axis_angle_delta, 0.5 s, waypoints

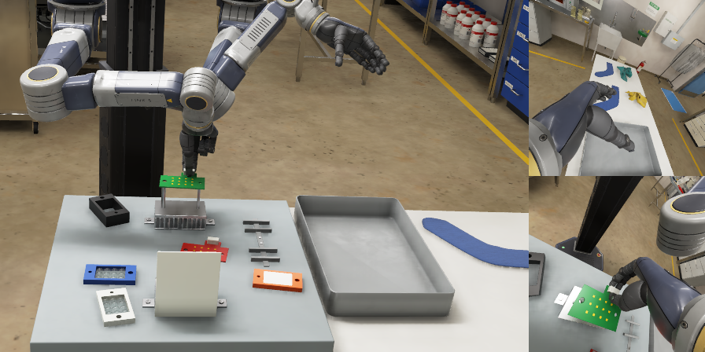R 407 -54 112, 8 -4 -100, -88 46 -9, 9, tips 14 34 124, 24 58 126, 7 59 126, -10 43 56, -22 42 51. L 451 334 345, 85 -12 -51, -11 -99 5, 96, tips 15 12 123, 21 -106 124, 4 -106 125, -13 -107 122, -28 -104 102. Base. Camera 1785 -678 815, -78 46 -42, 47 88 10

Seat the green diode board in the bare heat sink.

right position: 0.1 -0.5 -0.1; rotation: 0.01 0.03 1.00 5.7; gripper: 0.0; thumb: 0.1 1.0 -0.3; index: -0.1 -0.6 -0.2; middle: -0.1 -0.5 -0.2; ring: 0.0 -0.1 0.0; little: 0.0 0.0 0.0
left position: 0.0 0.0 0.0
base: 0.0 0.0 0.0
